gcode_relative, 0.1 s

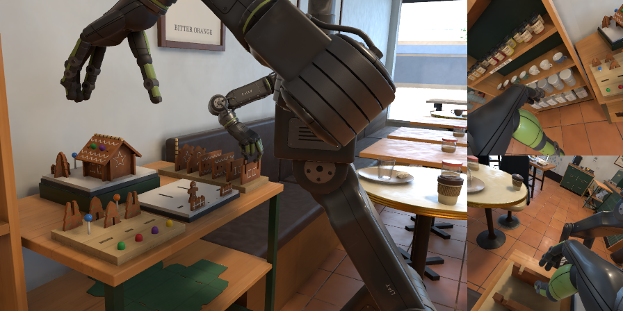R 236 -437 910, -9 -25 -96, -94 35 0, 26, tips 15 26 125, 24 68 126, 6 67 126, -10 40 66, -22 39 60. L 306 399 1188, 0 0 -100, -100 0 0, 96, tips 15 12 123, 21 -106 124, 4 -106 125, -13 -107 122, -28 -104 102. Base. Camera 11 958 1236, 20 -95 -22, -98 -21 2

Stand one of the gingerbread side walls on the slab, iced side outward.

T1 G91 G1 X0.3 Y0.4 Z-3.6 A0.0 B0.0 C0.0 S15.4
T1 M100 (thumb) 0.0 3.0 0.0
T1 M100 (index) 0.0 -3.0 0.0
T1 M100 (middle) 0.0 -2.9 0.0
T2 G91 G1 X-0.3 Y0.1 Z0.1
